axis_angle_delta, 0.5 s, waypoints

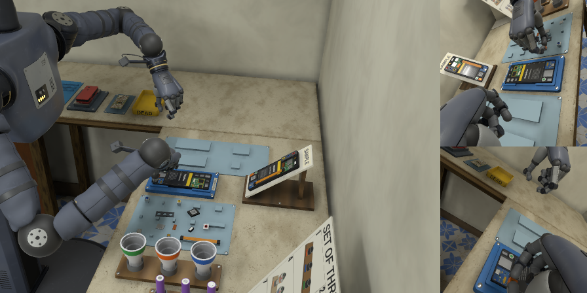R 433 -39 855, -11 16 -98, 4 99 15, 0, tips 18 36 106, 19 55 108, 7 45 64, -10 42 58, -22 41 52. L 404 187 922, 0 0 -100, -67 74 0, 23, tips 16 -20 107, 17 -73 108, 6 -43 74, -10 -40 66, -22 -39 59. Base. Camera 714 -1049 1644, -9 83 -55, 99 13 3

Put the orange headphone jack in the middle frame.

right position: -1.2 7.7 -2.4; rotation: 0.79 0.56 -0.26 3.2; thumb: 0.0 0.3 -0.2; index: 0.1 -0.4 -0.2; middle: 0.0 0.0 0.0; ring: 0.0 0.0 0.0; little: 0.0 0.0 0.1
left position: 0.0 0.0 0.0; gripper: 2.3; thumb: 0.0 0.0 0.0; index: 0.0 0.0 -0.1; middle: 0.0 0.0 0.0; ring: 0.0 0.0 0.0; little: 0.1 0.0 -0.1
base: 0.0 0.0 0.0
